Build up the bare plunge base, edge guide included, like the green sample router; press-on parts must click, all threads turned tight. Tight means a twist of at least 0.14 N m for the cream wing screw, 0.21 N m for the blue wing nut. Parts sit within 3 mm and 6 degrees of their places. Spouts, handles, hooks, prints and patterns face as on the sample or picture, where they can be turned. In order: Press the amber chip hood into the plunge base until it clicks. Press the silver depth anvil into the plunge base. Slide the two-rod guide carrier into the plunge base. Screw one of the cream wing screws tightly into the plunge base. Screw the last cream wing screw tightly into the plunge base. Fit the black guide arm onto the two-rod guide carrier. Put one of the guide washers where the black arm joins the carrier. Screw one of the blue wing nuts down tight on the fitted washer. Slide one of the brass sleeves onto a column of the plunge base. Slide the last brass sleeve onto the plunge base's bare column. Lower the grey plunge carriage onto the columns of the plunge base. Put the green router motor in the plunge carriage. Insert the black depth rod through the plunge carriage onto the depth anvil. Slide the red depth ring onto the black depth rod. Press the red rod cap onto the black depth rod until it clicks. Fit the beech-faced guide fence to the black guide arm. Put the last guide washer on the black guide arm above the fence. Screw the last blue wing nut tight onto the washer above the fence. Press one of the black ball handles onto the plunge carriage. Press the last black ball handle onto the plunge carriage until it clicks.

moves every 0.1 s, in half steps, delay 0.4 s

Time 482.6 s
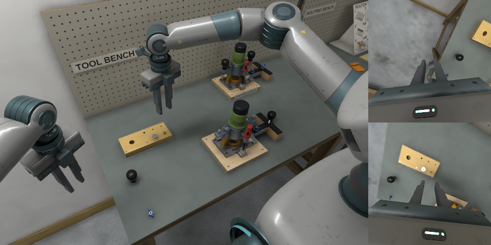C545 R480648411500600499572500569033e563572412 L424647338500600500553500585026e404591256

R497550500
R501528499
hold
hold
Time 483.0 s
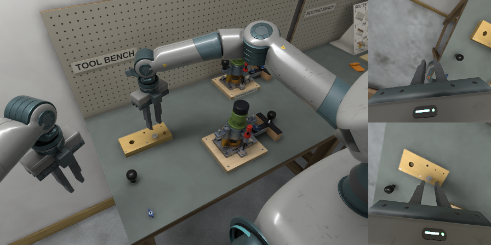C545 R472665410501600500570500571033e556582410 L424647338500600500553500585026e404591256

hold
R503498500
hold
R503504500500500503500
